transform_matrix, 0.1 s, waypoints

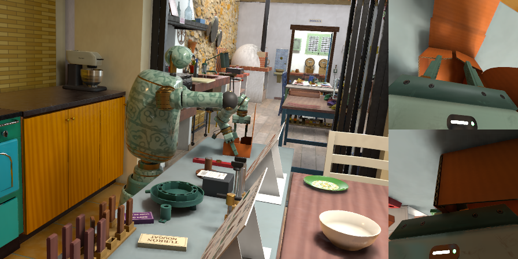R 495 -48 802, 45 -16 -88, 17 98 -10, 14. L 540 184 861, 2 1 -100, 99 -14 2, 55. Base. Camera 228 -2148 1372, 1 98 -21, 100 0 7
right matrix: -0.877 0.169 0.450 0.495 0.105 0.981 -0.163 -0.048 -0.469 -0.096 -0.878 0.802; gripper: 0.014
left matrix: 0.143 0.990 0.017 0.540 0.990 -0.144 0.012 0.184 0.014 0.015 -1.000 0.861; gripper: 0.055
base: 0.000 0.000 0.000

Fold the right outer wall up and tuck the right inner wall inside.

right matrix: -0.881 0.178 0.439 0.495 0.084 0.971 -0.226 -0.050 -0.466 -0.162 -0.870 0.775; gripper: 0.009
left matrix: 0.141 0.990 0.005 0.540 0.990 -0.141 0.012 0.184 0.012 0.003 -1.000 0.851; gripper: 0.056
base: 0.000 0.000 0.001
